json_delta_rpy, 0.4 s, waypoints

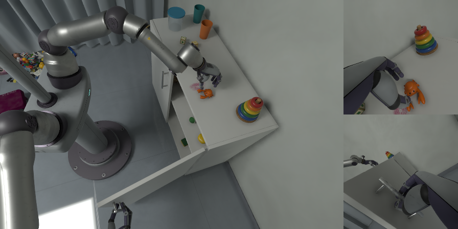R 343 -466 669, -12 98 -17, 99 12 0, 7, tips 17 40 137, 23 63 138, 5 63 138, -13 63 133. L 768 78 868, 9 -5 -99, -95 -29 -7, 55, tips 17 -16 137, 26 -87 138, 5 -87 138, -15 -88 134. Camera 510 -462 1551, 8 47 -88, 100 -2 8

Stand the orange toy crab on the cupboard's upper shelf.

{"right": {"position": {"x": 0.1, "y": -0.1, "z": 0.0}, "thumb": {"thumb_x": 0.1, "thumb_y": -0.1, "thumb_z": 0.0}, "index": {"index_x": -0.1, "index_y": 0.0, "index_z": 0.2}, "middle": {"middle_x": 0.0, "middle_y": -0.1, "middle_z": 0.0}, "ring": {"ring_x": -0.4, "ring_y": 0.3, "ring_z": 0.7}}, "left": {"position": {"x": 12.4, "y": -3.3, "z": -37.1}, "rotation": {"roll": -0.5, "pitch": 1.8, "yaw": 0.0}, "thumb": {"thumb_x": 0.2, "thumb_y": 0.4, "thumb_z": 0.0}, "index": {"index_x": 0.1, "index_y": -0.2, "index_z": 0.0}, "middle": {"middle_x": 0.0, "middle_y": -0.5, "middle_z": 0.0}, "ring": {"ring_x": -0.5, "ring_y": -0.5, "ring_z": 0.0}}}
